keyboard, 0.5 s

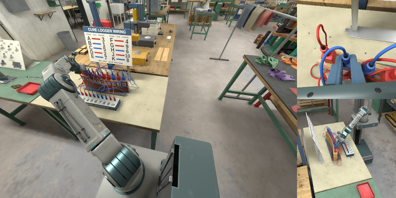R -529 497 785, -4 70 71, 100 1 4, 12. Base. Head -77 47. Camera 680, 0 73 68, 100 0 0

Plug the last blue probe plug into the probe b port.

> r2 s6 z15
